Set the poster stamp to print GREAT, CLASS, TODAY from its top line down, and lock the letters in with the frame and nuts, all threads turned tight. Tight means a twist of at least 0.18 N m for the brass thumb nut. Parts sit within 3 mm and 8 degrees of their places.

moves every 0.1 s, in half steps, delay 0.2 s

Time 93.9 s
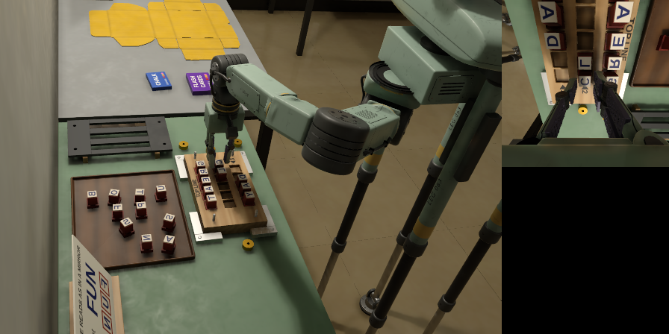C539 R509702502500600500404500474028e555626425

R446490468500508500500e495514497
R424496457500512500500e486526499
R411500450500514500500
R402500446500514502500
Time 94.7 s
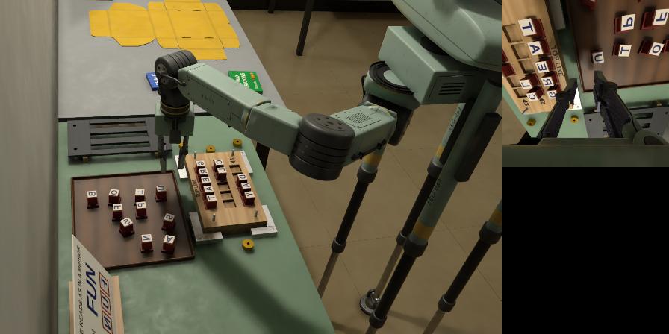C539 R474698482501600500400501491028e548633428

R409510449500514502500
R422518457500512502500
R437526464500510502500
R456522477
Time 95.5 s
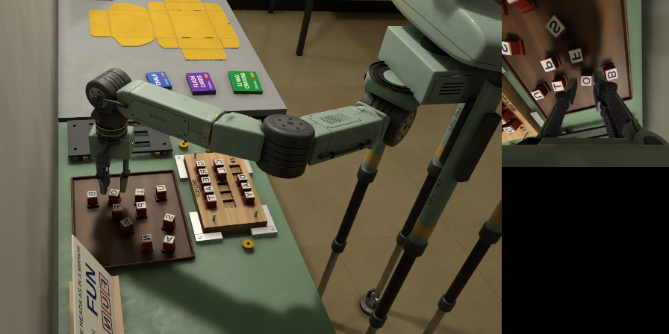C539 R451704468500600500400500504028e536641436

hold
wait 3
R500508500
R500516502
R498526501
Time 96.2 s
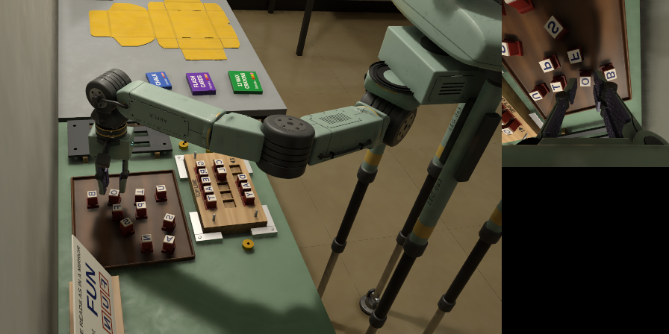C539 R451705468500600500400500503028e536641436

R500526500
R500520500
R500512500
R500506500
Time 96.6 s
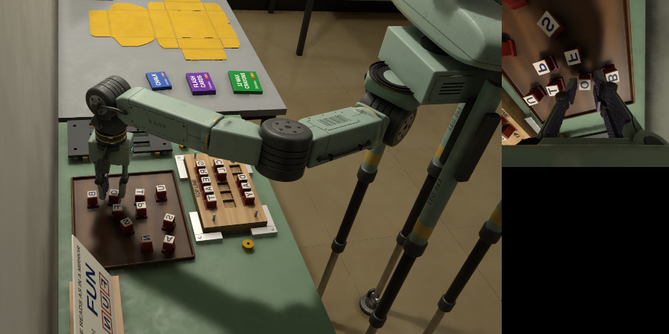C539 R451709468500600500400500503028e535643436

hold
hold
R500500500500500500484
hold
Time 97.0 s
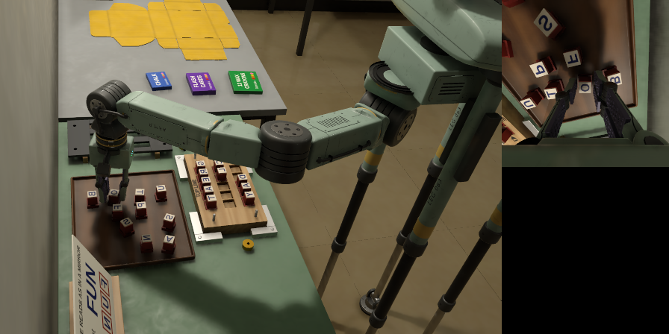C539 R451711468500600500400500503028e535644435

hold
hold
hold
hold
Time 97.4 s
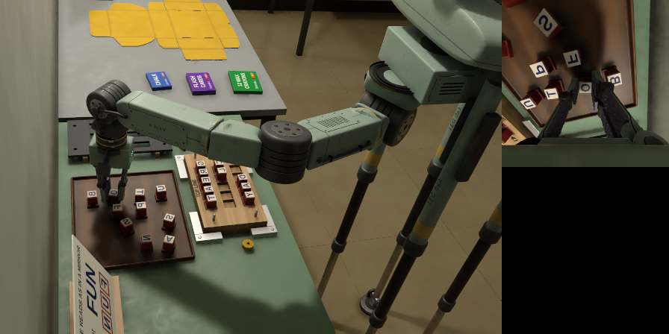C539 R451711468500600500400500503020e535644436

hold
hold
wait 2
R500486500
R502470500500504500500
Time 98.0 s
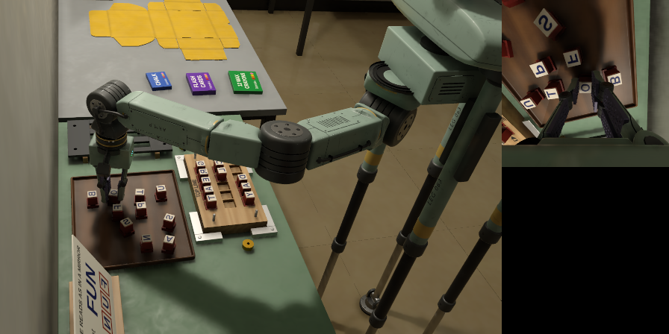C539 R451711468500600500400500503020e535644436

R511450505500514500500
R524436510500526500500
R541440516500546498500
R556452522500562498500e530482476
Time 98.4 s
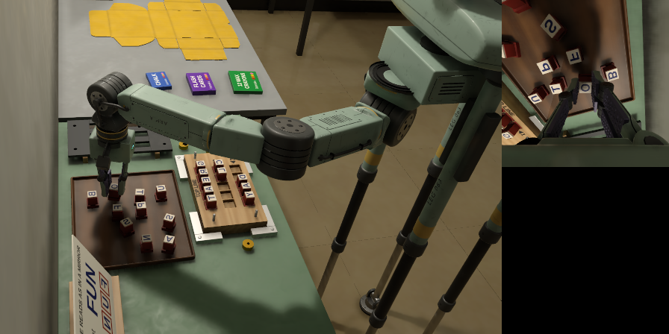C539 R453703469499600500401499511020e538639435

R564472526500572498500e534494471
R570486527500580498500e534502469
R572496528500582498500
R573502530500582498500
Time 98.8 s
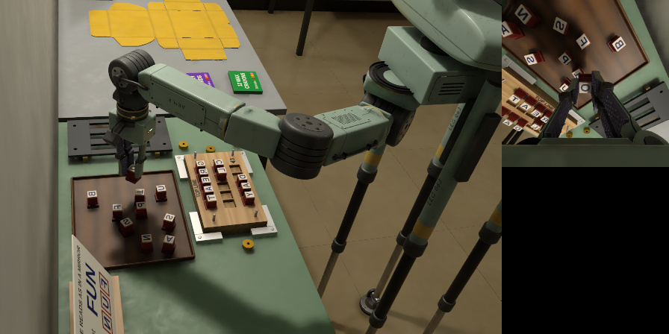C539 R465694474499600500417500556020e545636429

R571502529500580498500
R572502528500582498500
R570502527500580498500
R571500529500580498500
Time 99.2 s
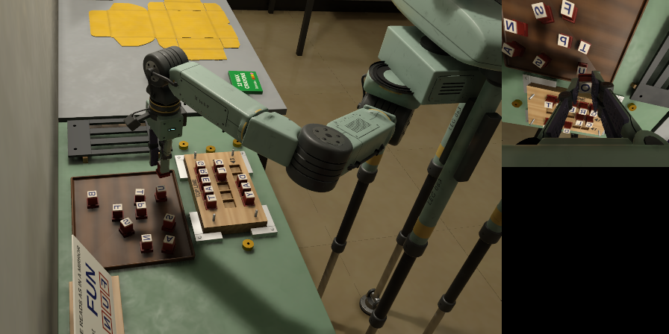C539 R483693481500600500472500596020e552637423

R571500529500580498500
R572500528500580498500
R570502527500580498500
R572502528500582498500e513522489
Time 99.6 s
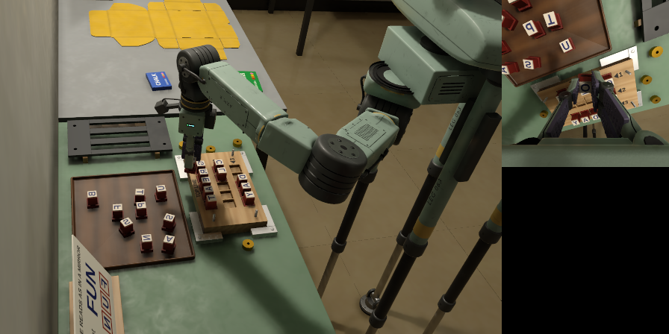C539 R496693487499600500524500597020e557640419

R569500529500580498500e509526490
R570504527500578498500
R560514523500570500500
R553524521500560500500
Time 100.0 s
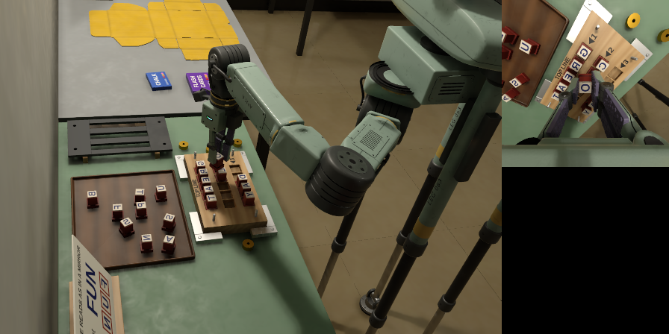C539 R513694494500600500580500560020e560644417

R537532517500542498500
R526536512500530498500
R511526505500516498500
R504516501
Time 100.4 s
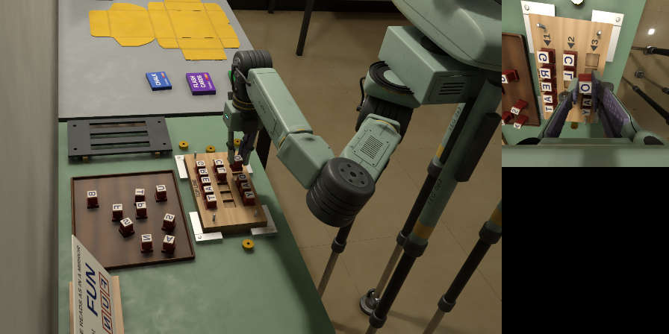C539 R522700497500600500596500529020e560650416

R502508500500500500500
R500502500
hold
hold
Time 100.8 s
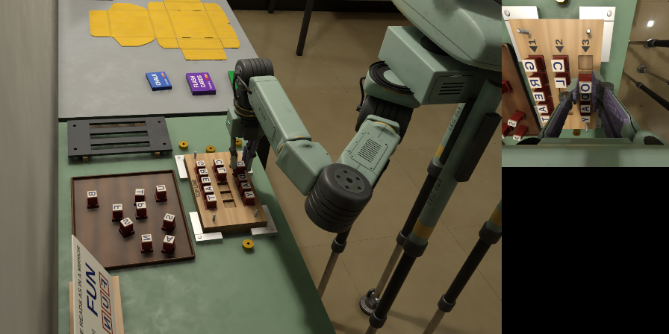C539 R523702498500600500596500526020e560651416

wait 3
R500502500
R500508500
R502510500
R502510500
R500512500
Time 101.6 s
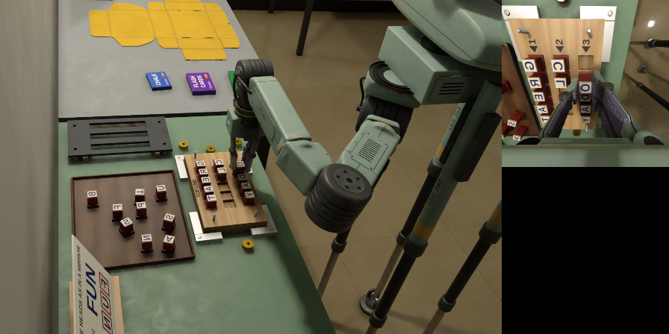C539 R523703498500600500596500526020e560652416

R500512500
R500510500
R500508500
R500506500
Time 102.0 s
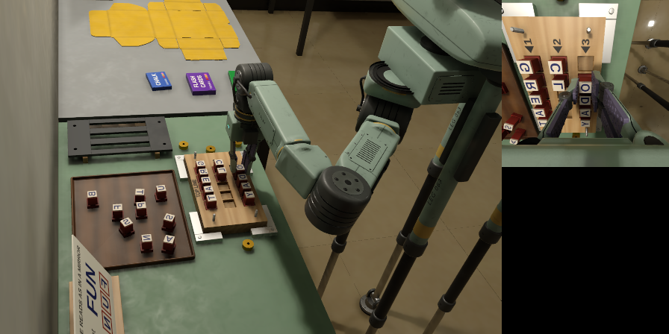C539 R523706498500600500596500526020e560653416

hold
hold
R500502500500500500510
R500502500500500500508
hold
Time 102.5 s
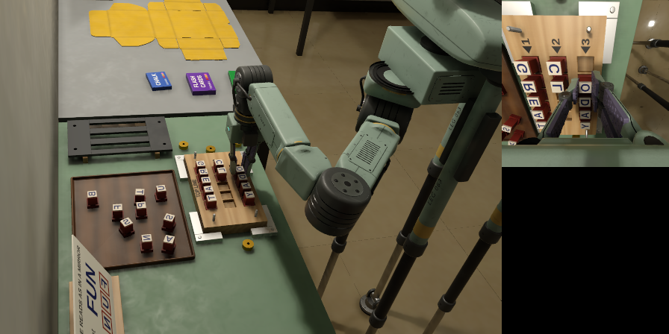C539 R523707498500600500596500526020e560653416

hold
hold
hold
R500486500
R499474498
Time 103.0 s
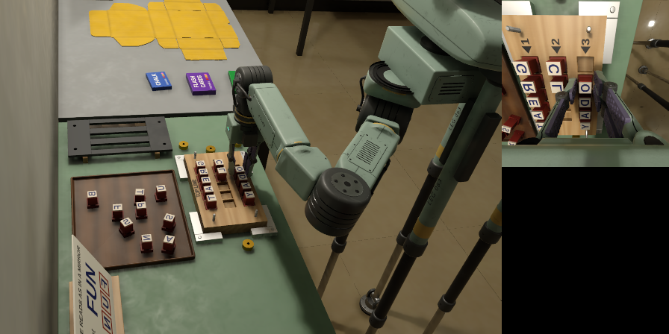C539 R523707498500600500596500526028e560653416

R496466493500496500500
R491464486500492500500
R479472466500482500500
R466486445500468500500
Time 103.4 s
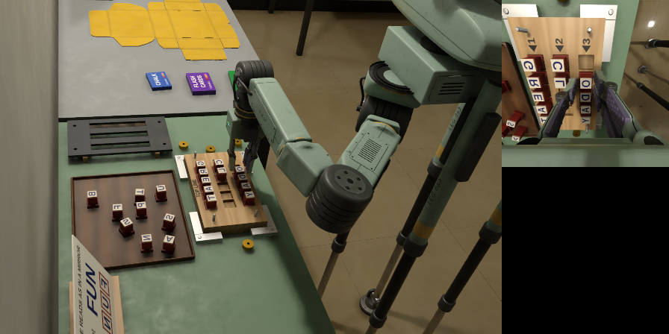C539 R522701497500600500596500528028e562650416

R453498423500456500500e541504483
R444500408500448500500e544510482
R441500402500446500500
R440500399498444500500
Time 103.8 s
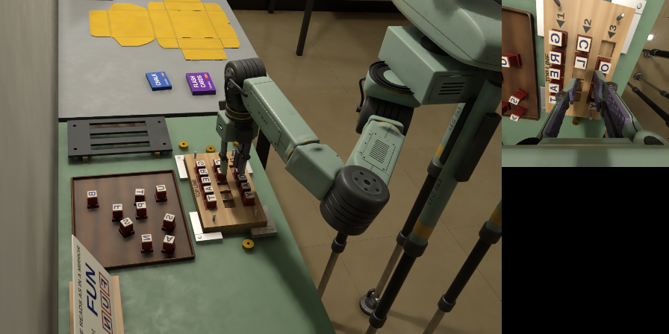C539 R514698483500600500585500552028e570650412

R439500401498444501500
R438502401498444501500
R439504401498446501500
R442510406498446501500
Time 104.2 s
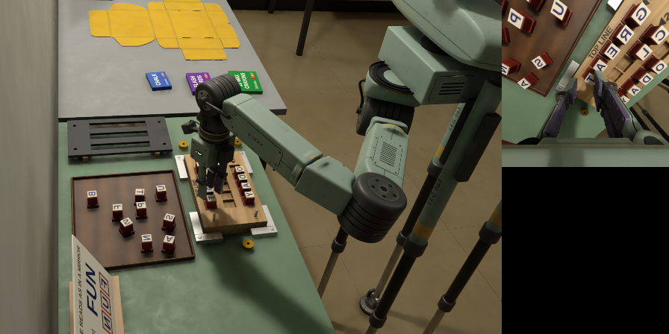C539 R501698462500600501557499582028e575649410

R451518420500454502500
R460526435500464502500
R471522456498476501500
R483516477498486501500
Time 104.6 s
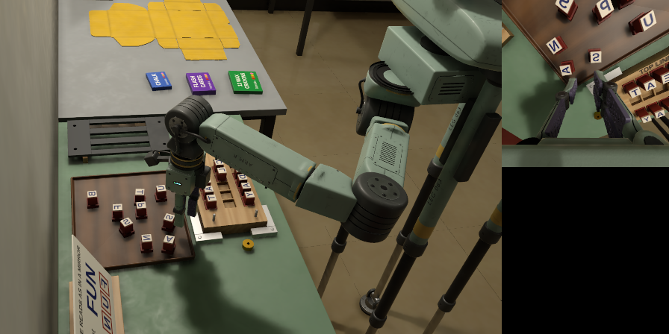C539 R489702441500600501520499598028e574650411

R492508492
hold
R500500500500500500500
hold
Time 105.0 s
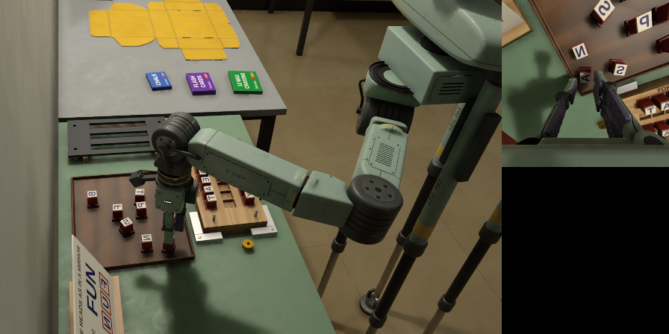C539 R487704437500600500514500599028e573651411

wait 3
R500508500
R500516500
R500524500500498500500
R500526500
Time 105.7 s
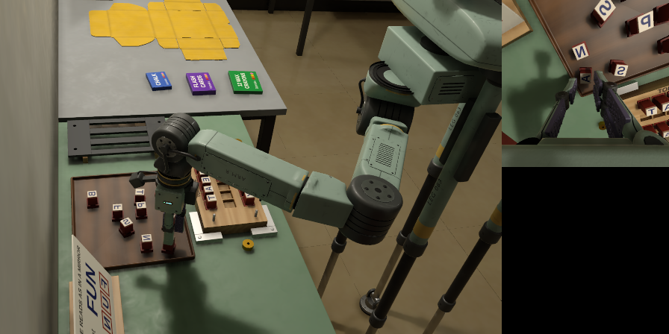C539 R487706437500600500514500599028e573652411

R500520500
R500512500
R500506500
hold
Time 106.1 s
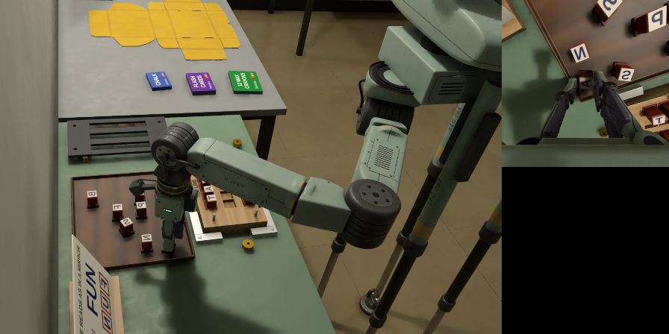C539 R487710437500600500513500599028e573654411

hold
R500500500500500500484
hold
hold
hold
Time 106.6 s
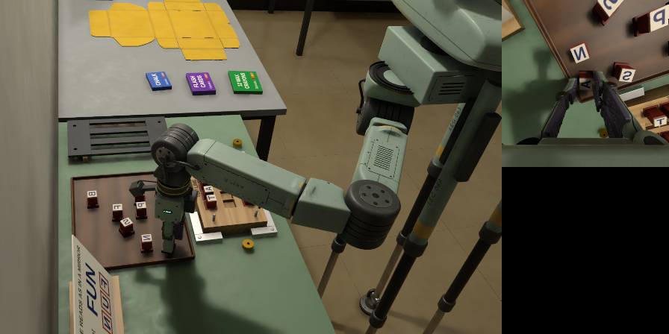C539 R487711437500600500513500599023e573654411

hold
hold
hold
hold
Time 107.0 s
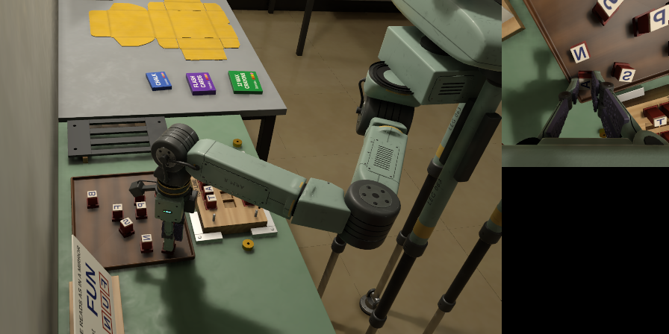C539 R487711437500600500513500599020e573654411

hold
hold
R500486500
R501470502500502500500
R505448512500508500500
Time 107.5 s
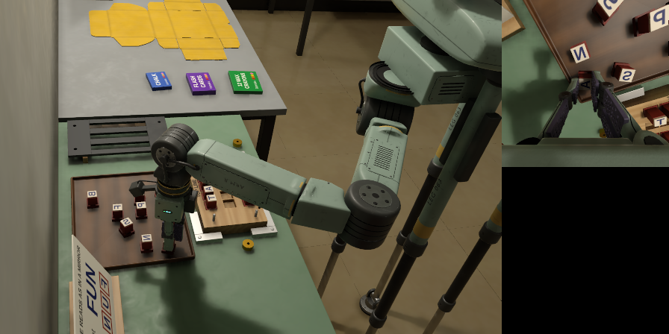C539 R487709437500600500513500599020e573654411

R511436521500516500500
R525438543500530500500e504476501
R536452562500542500500e506486499
R545472577500554498500
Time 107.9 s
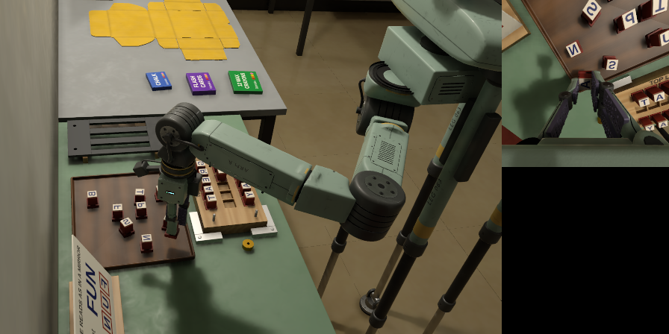C539 R490697443500600500526500597020e574648411

R549488586500562498500
R551496595500566498500
R552500593500564498500e495474505
R552502591502564499500e492472506
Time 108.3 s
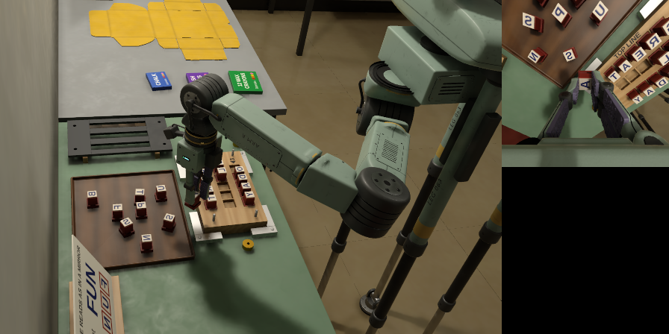C539 R500693461500600499565501576020e574647411

R553504589502562499500
R541514576502552499500
R533524561500542498500
R523532541500530500500
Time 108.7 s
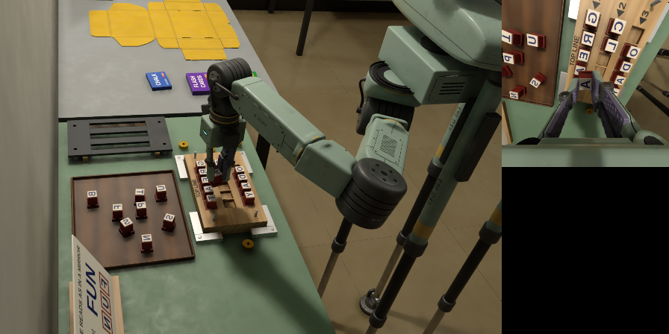C539 R511695481500600500593500538020e570644413

R515536524502518500500
R505528512
R501516504500502500500
R500508500
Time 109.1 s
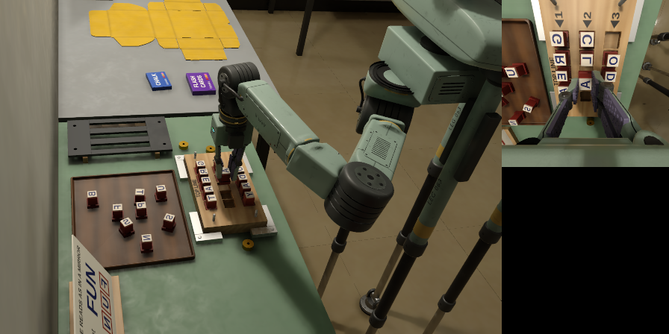C539 R514702486500600500596500527020e568647413

hold
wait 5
R500502500
R500506502
R501510502
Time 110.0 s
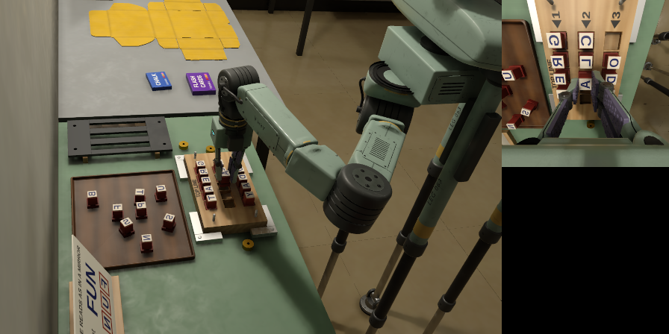C539 R514702486500600500596500526020e567648413

R502512500
R500512500
R500512500
R500510500
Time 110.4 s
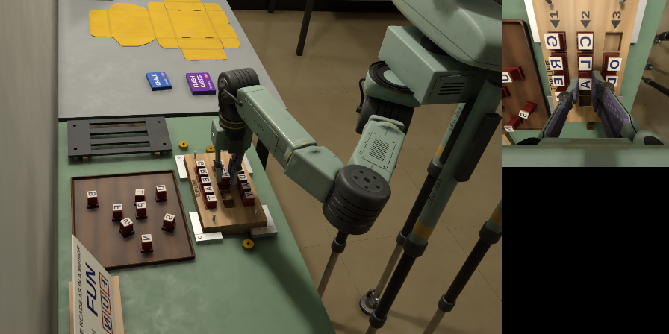C539 R514704486500600500596500526020e567649413

R500508500
R500506500
hold
hold
